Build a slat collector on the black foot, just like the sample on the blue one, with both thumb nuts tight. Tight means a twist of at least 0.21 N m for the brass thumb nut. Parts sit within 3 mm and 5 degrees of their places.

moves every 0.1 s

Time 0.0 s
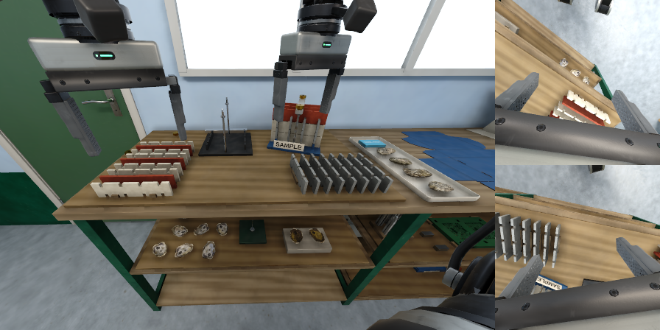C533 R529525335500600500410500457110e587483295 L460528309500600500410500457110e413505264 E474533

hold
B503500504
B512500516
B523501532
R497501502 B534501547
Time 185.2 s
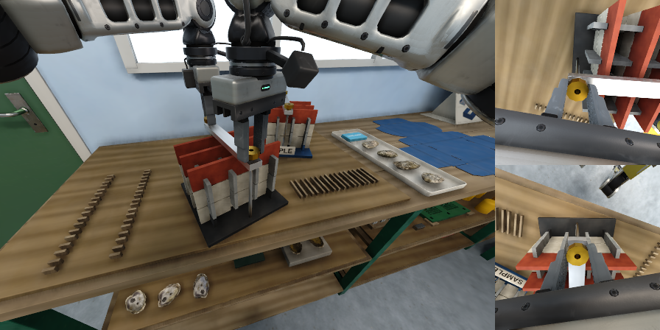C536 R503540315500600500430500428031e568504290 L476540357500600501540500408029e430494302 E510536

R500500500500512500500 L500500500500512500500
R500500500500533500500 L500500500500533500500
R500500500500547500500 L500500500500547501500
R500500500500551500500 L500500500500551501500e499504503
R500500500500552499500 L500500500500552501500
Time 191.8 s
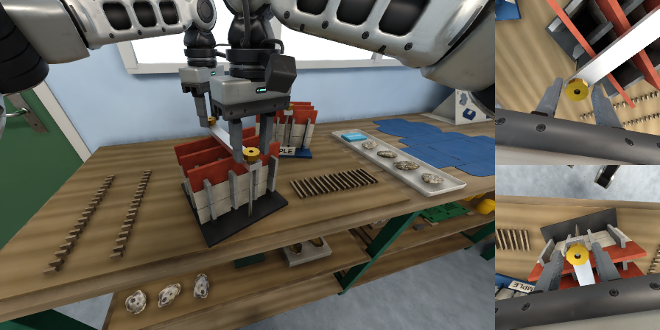C536 R503540315500600500419500442044e568504289 L476540357500600500463500407044e430498304 E510536

R500500500500480500500
hold
hold
hold
R500501500500500500460 L500500500500500500460
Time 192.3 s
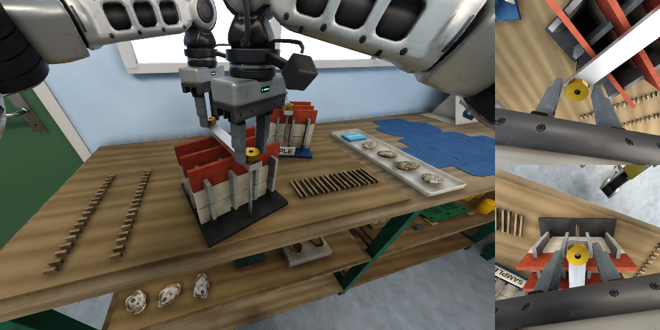C536 R503540315500600500430500428042e568505290 L476540357500600500463500407044e430498304 E510536

R500500500500500500460 L500500500500500500460
R500500500500500500469 L500500500500500500460
L500500500500500500490
R500500500500512500500e501494497 L500500500500512500490
R500500500500533500500 L500500500500533500490
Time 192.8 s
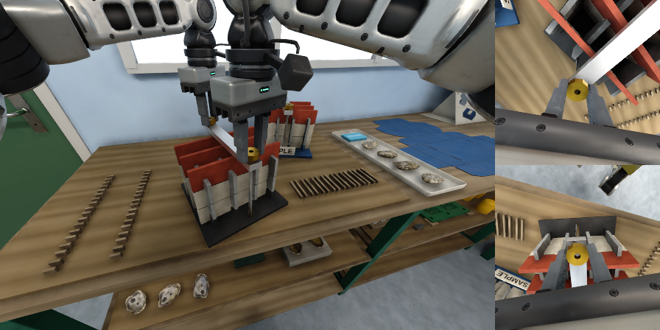C536 R503540315500600500421500438031e568503289 L476540357500600500451500413029e430498304 E510536

R500500500500548500500 L500500500500547500500
R500500500500552500500 L500500500500551500500e498504501
R500500500500553500500 L500500500500552500500
R500500500500553500500 L500500500500552500500
R500500500500553500500e499488494 L500500500500552500500
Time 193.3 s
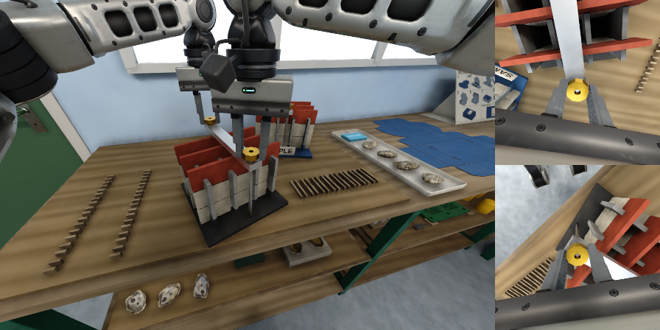C536 R503540315500600500405500531031e568499287 L476540357500600500400500491029e429501305 E510536

R500500500500553500500 L500500500500553500500
R500500500500553500500 L500500500500553500500e500502501
R500500500500553500500 L500500500500552500500
R500500500500553500500e497487492 L500500500500552500500
R500500500500552500500 L500500500500552500500
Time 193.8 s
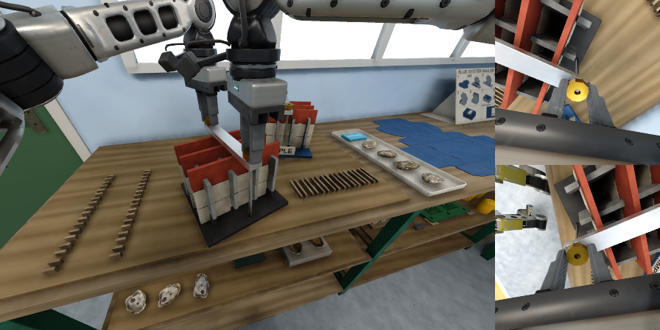C536 R503540315500600501474499597031e567492283 L476540357500600500437500578029e428503306 E510536

R500500500499552500500 L500500500500552500500
R500501500499553500500 L500500500500553500500e500502501
R500500500500553500500 L500500500500553500500
R500500500500553500500e494486490 L500500500500552501500
R500500500500553500500 L500500500500552501500
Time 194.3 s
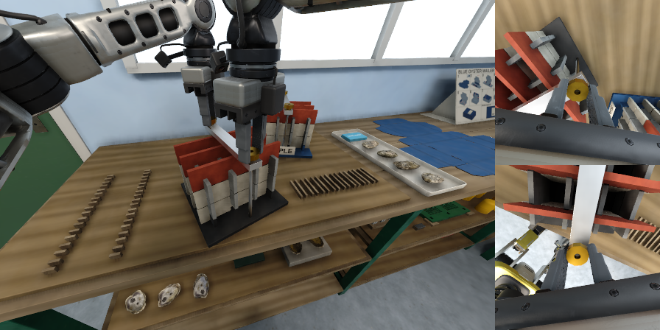C536 R503540315500600500567500575031e565486279 L476540357500600500530500595029e428505307 E510536

R500500500499553500500 L500500500500552500500
R500500500499553500500e491487489 L500500500500552500500e499501500
R500500500500553500500 L500500499500553500500
R500500500500547500500 L500500499500548500500
R500500500500537500500 L500500499500539500500
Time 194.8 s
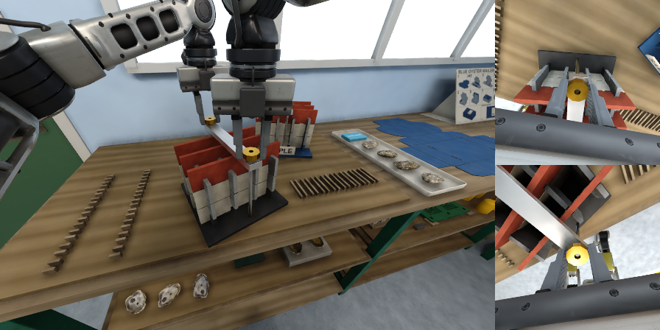C536 R503540315499600500600501492031e561479273 L476540357500600500594500534029e428507308 E510536

R500500501500531499500 L500500499500534500500
R500500500500529499500 L500500499500532500500e500499500
R500500500500528500500 L500500499500532500500
R500500500500527500500 L500500499500533500500
R500500500500527500500 L500500500500527500500
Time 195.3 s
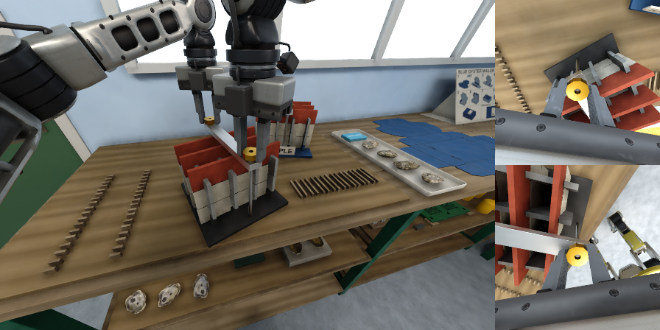C536 R503540315500600500582500442029e558476270 L476540357500600500598500478031e428508308 E510536

R500500500500528500500e491493491 L500500500500514500490
R500500500500528500500 L500500500500505500490
R500500500500529500500 L500500500500502500490
R500500500500530500500
R500500500500530500500e498499499
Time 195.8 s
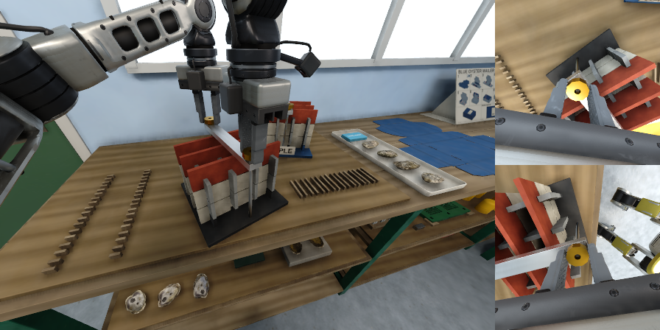C536 R503540315500600500543500410031e554473265 L476540357500600500596500471031e428509308 E510536

R500500500500524500500
hold
hold
R500500500500501500500
hold
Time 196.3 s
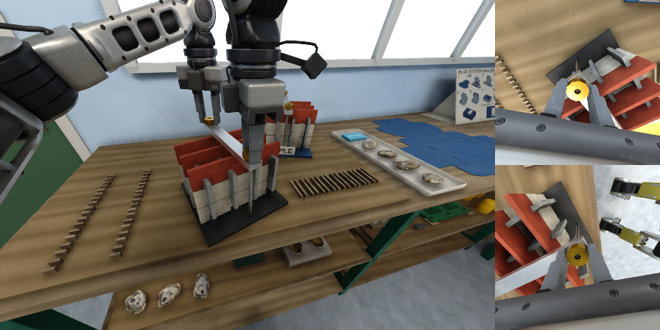C536 R503540315500600500528500404031e554473265 L476540357500600500596500471031e428509308 E510536

hold
R500499500500500500519 L500499500500500500519
L500498500
R500497500 L500497500
R500494500 L500495500
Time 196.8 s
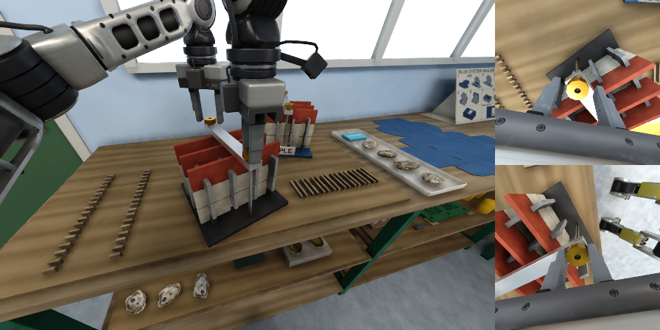C536 R503540315500600500528500404031e554473265 L476539357500600500596500471050e429508308 E510536

R503483500 L497486498
R508471498 L493476494e497483492
R525472494e525496495 L480475483e481480486
R539482494e538498493 L468481476e465483479
R540490495e537500492 L468488476500500500500e464490480
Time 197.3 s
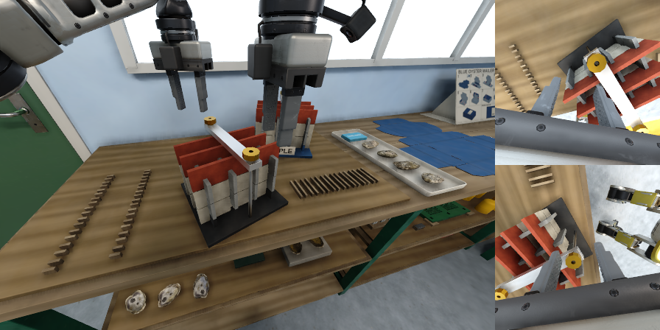C536 R515529313499600501528501404050e564471262 L466529350500600501596500471050e421501302 E510536

R532494495e532503496 L474493479
R519498497e520504500 L485498488
hold
hold
L500500500
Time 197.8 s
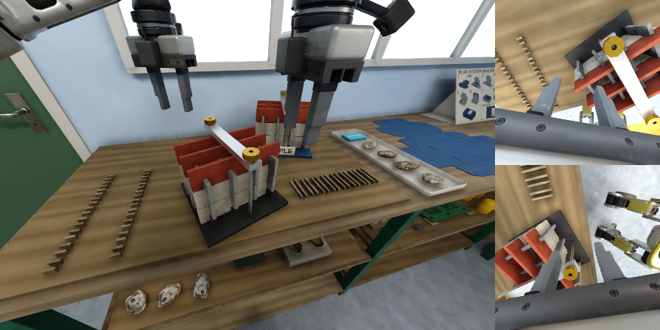C536 R522528312500600500528500404050e573472261 L461528345500600500596500471050e413500298 E510536

hold
hold
hold
hold
hold
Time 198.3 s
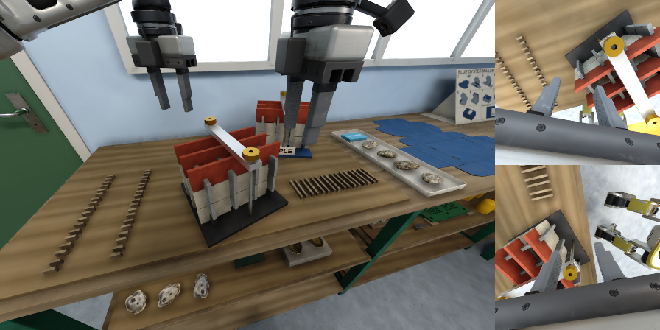C536 R522528312500600500528500404050e573472261 L461528345500600500596500471050e413500298 E510536

hold
hold
hold
hold
hold
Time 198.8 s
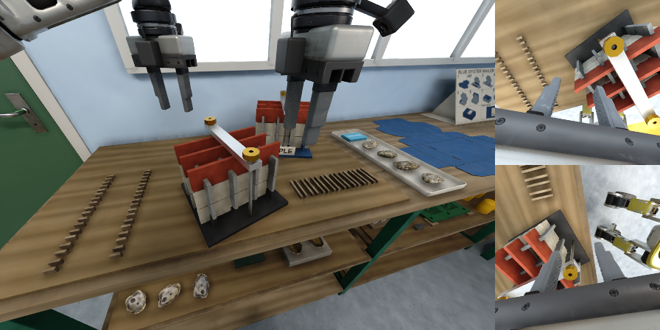C536 R522528312500600500528500404050e573472261 L461528345500600500596500471050e413500298 E510536

done
